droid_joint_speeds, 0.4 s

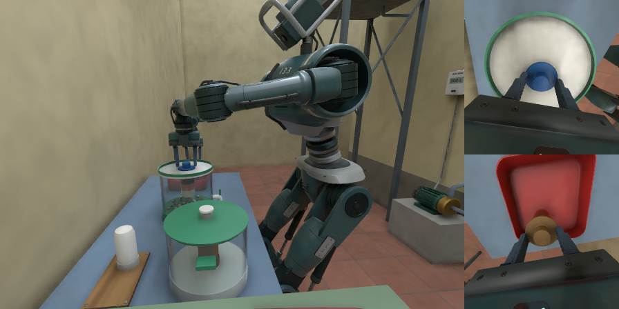R joints 70 69 -90 87 84 -71 -69, 445 -436 132, 0 0 -100, 100 -4 0, 56. L joints 82 1 -91 75 82 -87 -18, 455 -68 211, 0 0 -100, -100 4 0, 56. Torso joints 367. Base. Camera 384 774 441, -12 -96 -23, -99 13 -2

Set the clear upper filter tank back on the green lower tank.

[0.28, 0.13, 0.19, 0.22, 0.08, -0.45, 0.06, 0.49, 0.17, 0.32, 0.16, 0.39, 0.16, -0.16, 0.05, 0.40, 0.003, 0.000, 0.000, 0.000]
